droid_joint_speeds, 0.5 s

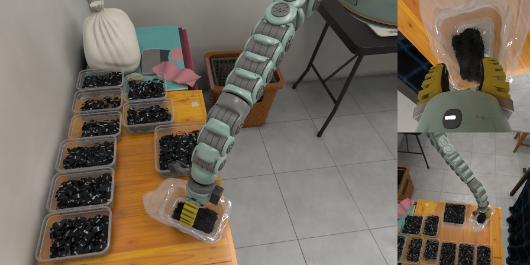R joints -42 23 -3 0 -4 -16 83, 600 392 69, 24 26 -94, -50 -80 -35, 57. Torso joints 609. Camera 625 690 773, -8 -62 -78, -99 13 0

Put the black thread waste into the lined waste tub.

[0.50, 0.28, -0.37, -0.33, -0.01, 0.17, 0.33, 0.00, 0.000]
